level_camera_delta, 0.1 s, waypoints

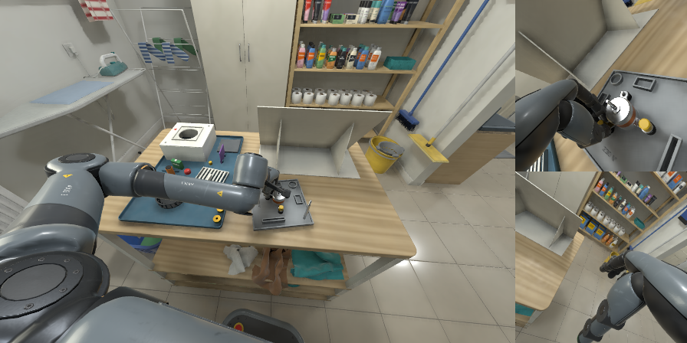R 488 140 133, 0 100 1, 25 -1 97, 96, tips 17 -13 122, 29 106 123, 6 107 125, -18 107 121. L 38 469 363, -2 100 -1, -40 -1 -92, 3, tips 17 -36 123, 24 -56 124, 6 -56 124, -14 -43 57. Base. Head 15 45. Camera 512, 0 71 70, 100 0 0

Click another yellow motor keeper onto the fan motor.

R501500500t500500500i500500500m500500500r500500500 L500498500500500500497t503477491i499511496m500512494r500501500 B500500501
